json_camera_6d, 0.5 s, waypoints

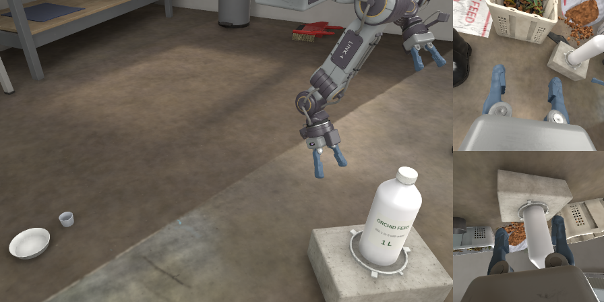R 269 43 922, 31 94 11, 82 -32 47, 72. L 588 -251 1034, 30 93 -23, -92 22 -33, 72. Base. Camera 810, 1 -82 -58
{"right": {"position": [0.269, 0.043, 0.922], "rotation": [-0.478, 0.057, 0.876, 0.822, -0.323, 0.469], "gripper": 0.072}, "left": {"position": [0.588, -0.251, 1.034], "rotation": [0.254, -0.306, -0.918, -0.919, 0.219, -0.327], "gripper": 0.072}, "base": [0.000, 0.000, 0.000]}

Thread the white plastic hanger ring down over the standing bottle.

{"right": {"position": [0.268, 0.042, 0.922], "rotation": [-0.476, 0.058, 0.877, 0.822, -0.323, 0.468], "gripper": 0.072}, "left": {"position": [0.588, -0.251, 1.034], "rotation": [0.253, -0.304, -0.918, -0.919, 0.220, -0.327], "gripper": 0.072}, "base": [0.000, 0.000, 0.000]}
